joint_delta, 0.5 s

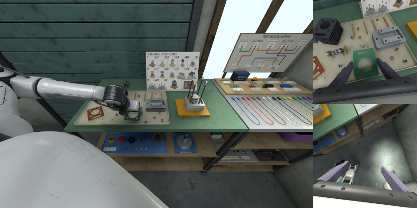R joints -27 129 46 102 -54 93 -142, 405 -302 299, 0 0 -100, 0 -100 0, 128. L joints 98 85 -116 133 -133 73 87, 415 399 57, 45 24 -86, 48 -88 0, 91. Torso joints 390. Base. Head 34 42. Camera 140 47 506, 62 42 -67, 56 -83 0

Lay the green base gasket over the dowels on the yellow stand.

L556519576520605578440490 B500500500
